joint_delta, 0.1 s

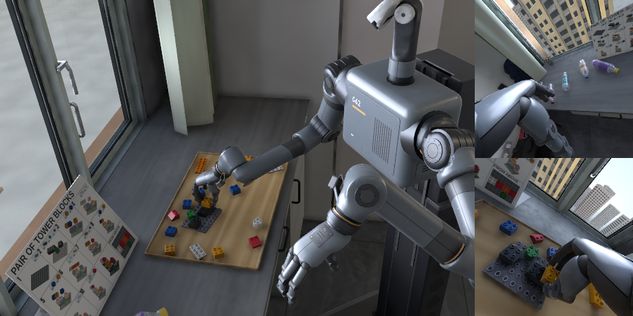R joints -12 28 -8 102 -8 -67 67, 469 -433 52, 3 0 -100, 65 -76 2, 34, tips 16 20 123, 26 71 125, 6 70 124, -13 42 57. L joints 17 62 7 131 58 -97 36, 511 326 424, 0 0 -100, -100 0 0, 96, tips 17 13 122, 29 -106 123, 6 -107 125, -18 -107 121. Torso joints 735. Base. Camera 899 954 1240, -31 -76 -58, -91 42 -7

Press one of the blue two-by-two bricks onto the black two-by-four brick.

R501503512530509466492515t500494500i501508500m500509500r500499505 L499500500500500500500500 B500500500
